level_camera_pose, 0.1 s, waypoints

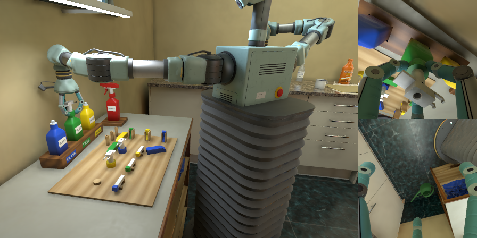R 493 182 1310, 0 100 0, -86 0 -51, 142, tips 0 -82 147, 71 41 147, -71 41 147. L -477 318 887, 0 100 0, -81 0 59, 30, tips 0 23 146, 20 -12 146, -19 -11 146. Base. Camera 494, 1 36 93, 100 -2 0
R623546577500600500414500449142t500500500i500500500m500500500 L381579472500600500419500559030t500500500i500500500m500500500 B500500500

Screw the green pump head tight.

L381580472501600500417500556016t500499499i498501499m502501499
